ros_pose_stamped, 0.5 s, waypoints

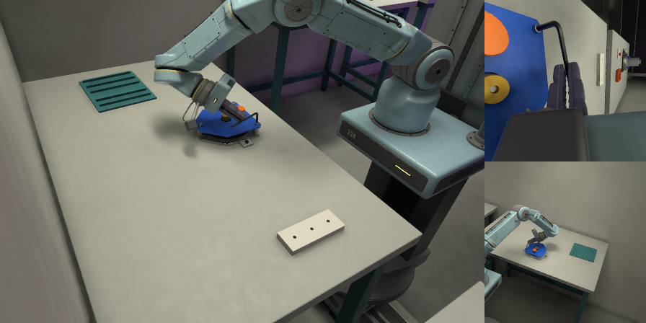R 508 -139 73, -60 66 -45, -12 49 87, 4. Base. Camera 924 502 543, -44 -65 -62, -85 52 6
pose: {position: {x: 0.5075, y: -0.1389, z: 0.0727}, orientation: {x: 0.208, y: -0.827, z: -0.462, w: 0.244}}
gripper: {position: 0.0038}
base: {forward: 0.0000, left: 0.0000, turn_left: 0.000}

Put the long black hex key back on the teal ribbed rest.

pose: {position: {x: 0.5193, y: -0.1726, z: 0.1100}, orientation: {x: 0.254, y: -0.845, z: -0.400, w: 0.247}}
gripper: {position: 0.0000}
